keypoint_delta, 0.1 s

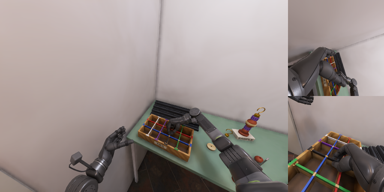R 194 586 474, -33 89 -33, -89 -17 43, 0, tips 16 39 124, 24 54 125, 5 51 124, -11 43 57, -21 38 54. L -85 389 304, 83 -13 54, 49 -26 -83, 96, tips 15 12 123, 21 -106 124, 4 -106 125, -13 -107 122, -28 -104 102. Base. Camera 1489, 0 50 86, 100 0 0

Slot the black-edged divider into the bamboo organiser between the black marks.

R500500499500500500500500500t500499500i500501500m499500500r500500499l501500500 L500500501 B500500500
